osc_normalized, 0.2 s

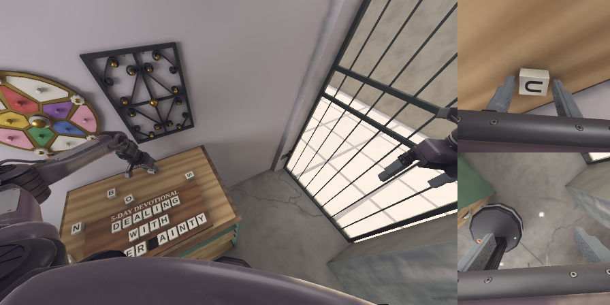R 403 -417 380, 0 0 -100, 0 -100 0, 110. L 523 497 40, 21 0 -98, 3 100 1, 52. Base. Camera 132 13 726, 64 10 -77, 16 -99 0

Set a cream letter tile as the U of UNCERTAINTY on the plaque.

[-0.003, 0.000, 0.001, 0.000, 0.000, 0.000, -1.00, 0.001, -0.004, -0.001, -0.006, 0.005, 0.000, 0.47, 0.000, 0.000, 0.000]
